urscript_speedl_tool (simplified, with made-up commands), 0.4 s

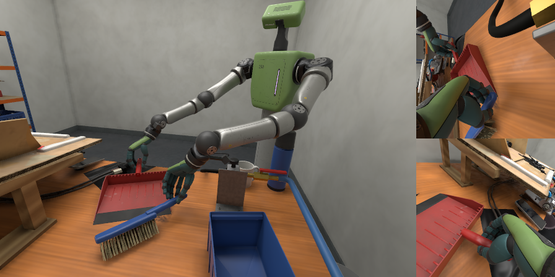R -289 425 759, 13 93 -34, -93 0 -36, 16, tips 16 32 124, 20 63 125, 4 62 125, -12 60 122, -28 59 109. L -83 410 527, -24 85 -48, 56 -28 -78, 16, tips 14 -30 124, 24 -61 126, 4 -61 125, -12 -57 122, -28 -57 109. Camera 477, 2 34 94, 100 -5 0

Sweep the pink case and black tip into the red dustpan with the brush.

right: speedl(in_tool([0.000, 0.000, 0.000, 0.00, 0.00, 0.00]), a=5)
right: rq_move(252)
right: set_thumb([-0.003, 0.000, 0.000])
right: set_index([0.000, 0.000, 0.000])
right: set_middle([0.000, 0.000, 0.000])
right: set_ring([0.000, 0.000, 0.000])
right: set_little([0.000, 0.000, 0.000])
left: speedl(in_tool([0.012, 0.020, -0.001, 0.20, -0.11, 0.37]), a=5)
left: rq_move(253)
left: set_thumb([0.000, 0.000, 0.000])
left: set_index([0.000, -0.004, 0.002])
left: set_middle([0.000, 0.000, 0.000])
left: set_ring([0.000, 0.000, 0.000])
left: set_little([0.000, 0.000, 0.000])
